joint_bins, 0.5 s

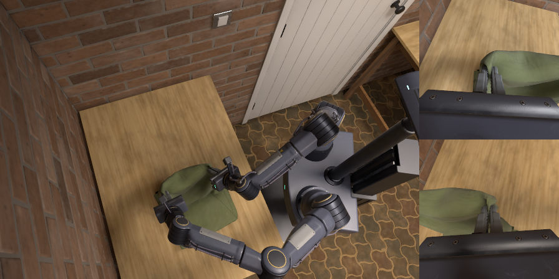R joints -64 61 -25 75 -40 64 115, 519 87 224, 56 -42 -72, -71 -69 -14, 4. L joints 35 58 57 59 -25 58 -56, 683 209 225, 37 -64 -67, -84 -54 6, 6. Torso joints 592. Base. Camera 555 473 1448, -1 -39 -92, -99 -12 6

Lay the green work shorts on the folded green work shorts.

119 142 132 123 133 132 140 0 152 126 132 148 131 120 115 15 128 128 128 128
